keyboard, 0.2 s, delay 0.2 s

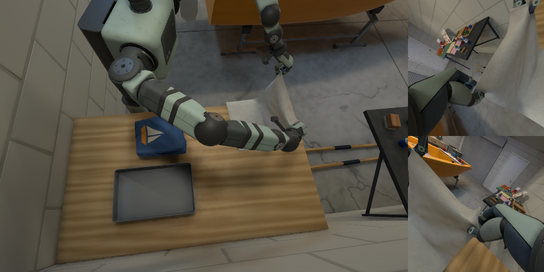R 387 761 325, 0 92 39, 93 -14 33, 0, tips 13 35 103, 17 47 106, 4 45 104, -10 41 103. L 360 726 577, -2 100 0, -97 -2 25, 0, tips 12 -35 103, 17 -47 105, 4 -46 105, -11 -41 102. Base. Camera 982, 3 94 35, 100 -3 0

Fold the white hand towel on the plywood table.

R> d2 f5 L> d2 f6
